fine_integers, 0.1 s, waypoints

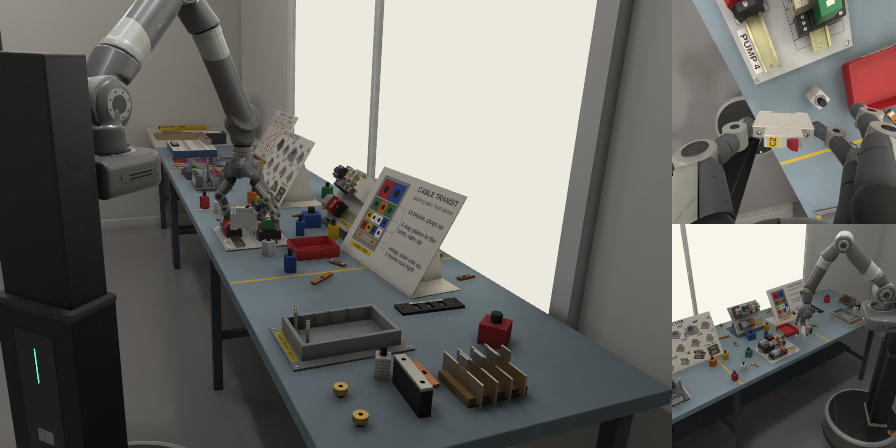R 517 -78 139, 0 0 -100, 37 -93 1, 73, tips 0 -50 175, 30 94 176, 0 46 178, -30 98 175. Base. Camera -879 -976 608, 88 38 -29, 40 -92 3
51679,-7826,13894,30808,5858,56,7345,0,-5040,17543,3034,9446,17607,0,4635,17780,-3034,9831,17488,0,0,0

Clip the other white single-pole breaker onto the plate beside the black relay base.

53923,-8247,15320,27639,14798,92,5824,0,-2939,17242,3034,9458,17578,0,1406,17061,-3034,9453,17617,4,0,0
